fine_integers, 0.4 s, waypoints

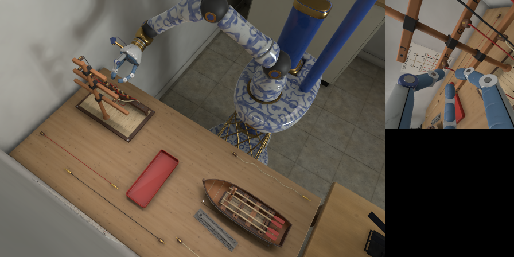R 444 -516 261, 96 4 -26, -26 5 -96, 22, tips 0 -19 146, 16 9 147, -17 10 146. Base. Camera 883 90 1152, -42 -22 -88, -55 83 6
44416,-51570,26090,-13749,14002,-10106,2190,0,-1876,14632,1639,940,14690,-1650,980,14646,0,0,0

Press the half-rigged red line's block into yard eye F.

44383,-51570,26030,-12056,12202,-12016,672,0,-1193,14633,822,471,14600,-1002,544,14652,38,56,-6
